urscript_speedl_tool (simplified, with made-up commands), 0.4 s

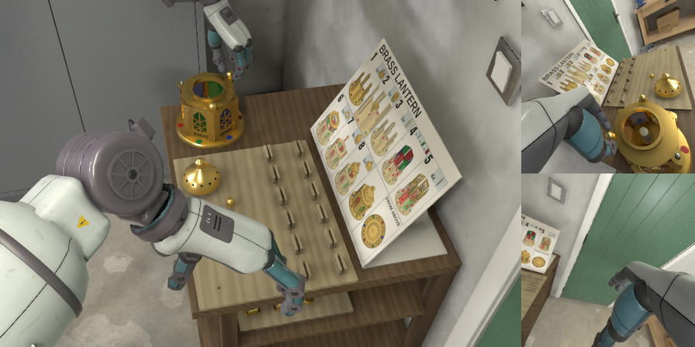R -22 682 405, 0 100 -1, 99 0 -13, 119, tips 21 -14 152, 30 130 154, 6 130 155. L -56 968 1177, -2 100 0, -79 -2 61, 10, tips 21 -36 153, 23 -80 154, 9 -54 92. Base. Camera 1109, 1 75 66, 100 -2 0

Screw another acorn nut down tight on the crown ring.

right: speedl(in_tool([0.000, 0.000, 0.000, 0.00, 0.00, 0.00]), a=5)
right: rq_move(0)
right: set_thumb([0.000, 0.000, 0.000])
right: set_index([0.000, 0.000, 0.000])
right: set_middle([0.000, 0.000, 0.000])
left: speedl(in_tool([0.001, 0.002, 0.001, 0.00, 0.00, -0.80]), a=5)
left: rq_move(232)
left: set_thumb([0.000, 0.000, 0.000])
left: set_index([0.000, 0.000, 0.000])
left: set_middle([0.000, -0.002, 0.002])
set_base([0.000, 0.000, 0.000])
